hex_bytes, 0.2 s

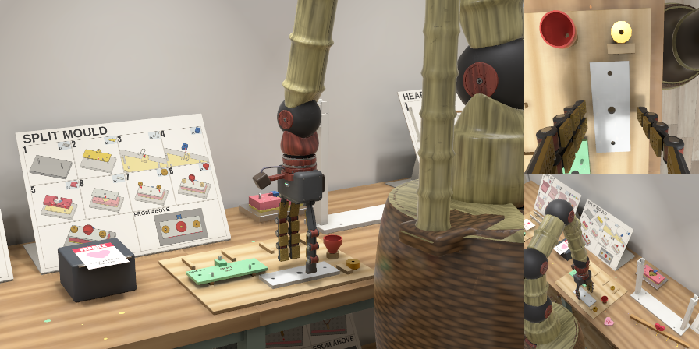R 66 555 1424, 0 100 -1, 46 -1 -89, 72. Camera 604, 0 26 96, 100 1 0

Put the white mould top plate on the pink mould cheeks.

8017FD8AE800800800742
